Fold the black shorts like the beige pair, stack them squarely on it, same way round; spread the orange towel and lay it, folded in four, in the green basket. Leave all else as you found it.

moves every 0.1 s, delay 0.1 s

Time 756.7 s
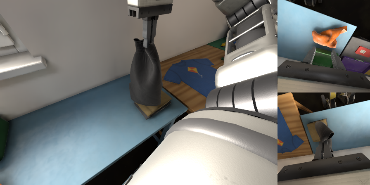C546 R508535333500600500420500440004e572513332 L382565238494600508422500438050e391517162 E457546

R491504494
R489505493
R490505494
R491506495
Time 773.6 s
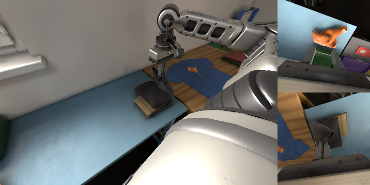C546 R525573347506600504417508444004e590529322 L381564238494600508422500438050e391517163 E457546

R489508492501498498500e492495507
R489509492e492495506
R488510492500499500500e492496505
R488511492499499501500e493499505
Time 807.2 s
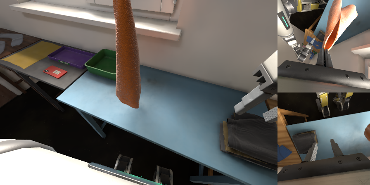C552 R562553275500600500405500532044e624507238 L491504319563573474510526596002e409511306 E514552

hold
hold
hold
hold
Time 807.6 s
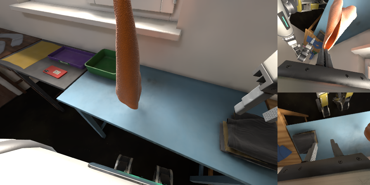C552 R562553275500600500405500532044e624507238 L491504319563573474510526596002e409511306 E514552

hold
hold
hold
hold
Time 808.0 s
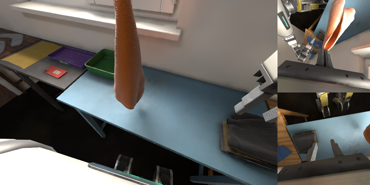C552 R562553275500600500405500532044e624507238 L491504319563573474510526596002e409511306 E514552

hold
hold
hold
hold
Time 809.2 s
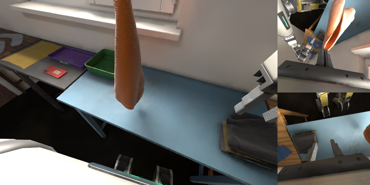C552 R562553275500600500405500532044e624507238 L491504319563573474510526596002e409511306 E514552

hold
hold
hold
hold
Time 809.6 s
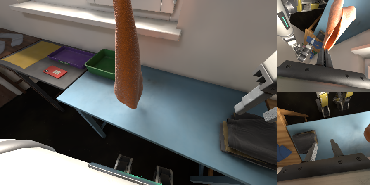C552 R562553275500600500405500532044e624507238 L491504319563573474510526596002e409511306 E514552

hold
hold
hold
hold
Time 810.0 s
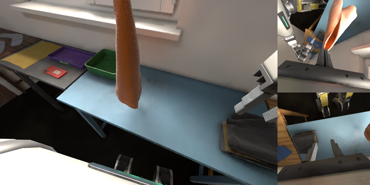C552 R562553275500600500405500532044e624507238 L491504319563573474510526596002e409511306 E514552

hold
hold
hold
hold
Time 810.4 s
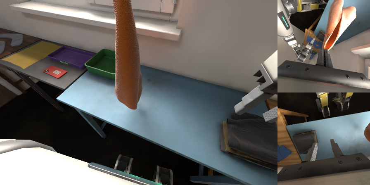C552 R562553275500600500405500532044e624507238 L491504319563573474510526596002e409511306 E514552

hold
L500500501500498500500
L501500502501496500500
L501500502501494500500
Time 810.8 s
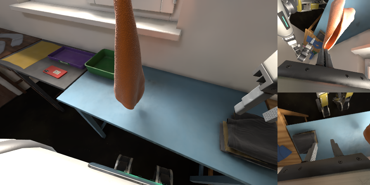C552 R562553275500600500405500532044e624507238 L491504319563573474509526596002e409511306 E514552

L501500502501494500500
L501500502501494500500
L501500502502494500500
L501499503502493500500
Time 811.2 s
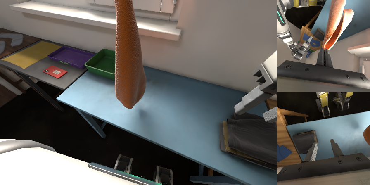C552 R562553275500600500405500532044e624507238 L491504320565574482499524597002e407511304 E514552

L501499503501493500500
L501500503501492500500
L501500503502492500500e493497494
L501500503502492500500
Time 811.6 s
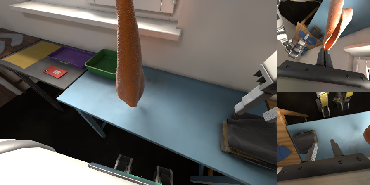C552 R562553275500600500405500532044e624507238 L492504321566574489490523597002e406510304 E514552

L501500504502492500500
L502500504501492500500
L502499504501491500500
L501500503502491500500
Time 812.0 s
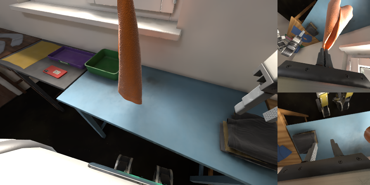C552 R562553275500600500405500532044e624507238 L492504323567574499479520596002e404509302 E514552

L501500504502491500500
L501500504502491500500
L502500505502490500500
L502500505502490500500
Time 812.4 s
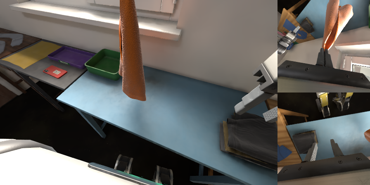C552 R562553275500600500405500532044e624507238 L493504324566574510466518592002e403508301 E514552

L502500504502490500500
L501499504502490500500
L501499505502490500500
L502500505502490500500
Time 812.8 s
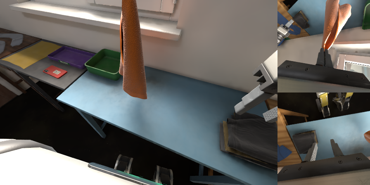C552 R562553275500600500405500532044e624507238 L494504326563574523451515586002e402506300 E514552

L502500504502490500500
L502500504502490500500
L501500505502490501500e502492498
L502500505501490501500e502491498
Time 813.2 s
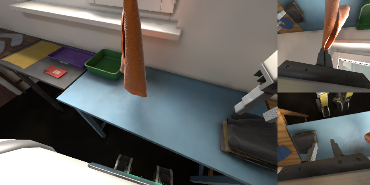C552 R562553275500600500405500532044e624507238 L494504328560573533440513579002e403505299 E514552

L502500505501490501500
L502500504502491501500
L502500504502491501500
L502500504502490501500
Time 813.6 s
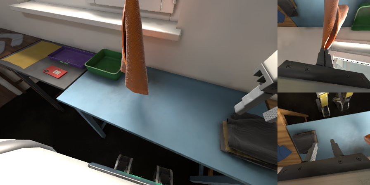C552 R562553275500600500405500532044e624507238 L495504330552573544428510569002e405501299 E514552

L503500505502490501500
L503500505502490501500
L503500504502491501500
L503500504502491501500
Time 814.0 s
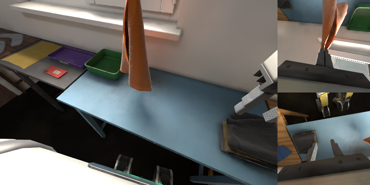C552 R562553275500600500405500532044e624507238 L496504332545573552420507559002e408498300 E514552

L503500504501491501500
L502500504501491501500
L503500504502492501500
L503500504502492501500
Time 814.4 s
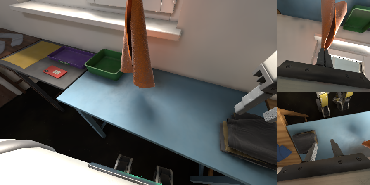C552 R562553275500600500405500532044e624507238 L498504334537572559413505549002e412495301 E514552

L503500503501492501500
L502500503501493501500
L503500503502493501500
L503500503501493501500
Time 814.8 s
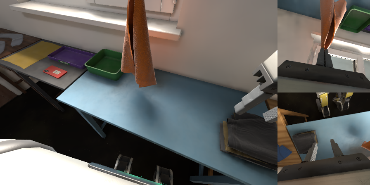C552 R562553275500600500405500532044e624507238 L499504335529571564408503539002e416492301 E514552

L503501503501493501500
L502500503501494500500
L502500503501494500500
L502500503501494501500e508492498
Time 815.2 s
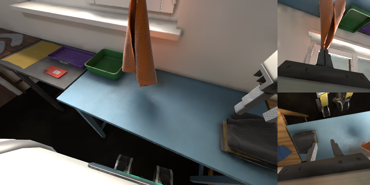C552 R562553275500600500405500532044e624507238 L500505337522570568404501530002e420490302 E514552

L503500502501495501500
L501500501501497500500
L500500500
hold
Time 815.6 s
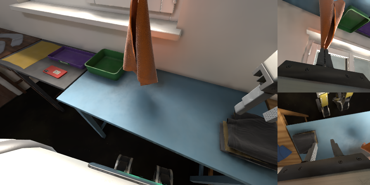C552 R562553275500600500405500532044e624507238 L501505338516569570403500523002e423487302 E514552

hold
hold
hold
hold
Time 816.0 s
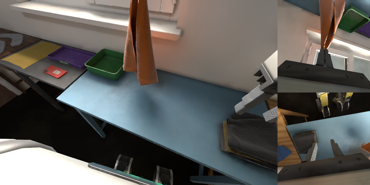C552 R562553275500600500405500532044e624507238 L501505338516569570403500523002e423487302 E514552

hold
hold
hold
hold
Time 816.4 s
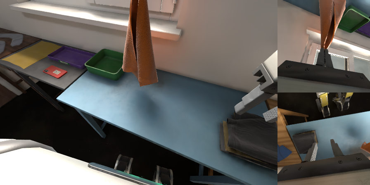C552 R562553275500600500405500532044e624507238 L501505338516569570403500523002e423487302 E514552

hold
hold
hold
hold
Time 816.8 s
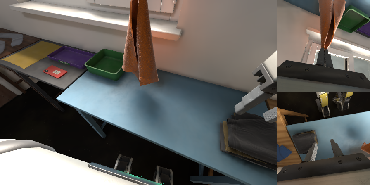C552 R562553275500600500405500532044e624507238 L501505338516569570403500523002e423487302 E514552

hold
L497499498500502500500
L493499495499504501500
L491499493499505501500
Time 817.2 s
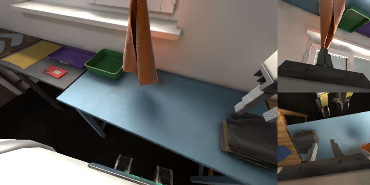C552 R562553275500600500405500532044e624507238 L500504337518570570403500525002e422488301 E514552

L491498493499505500500
L490498493499505500500
L489498492498506501500
L489499491498506501500
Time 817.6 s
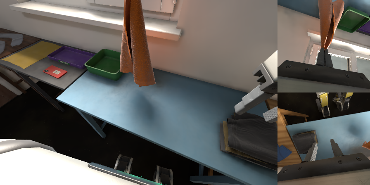C552 R562553275500600500405500532044e624507238 L496504334523571567405500532002e416490300 E514552

L489499491499507501500
L488499490499507501500
L487499490498507501500
L487499489498508501500
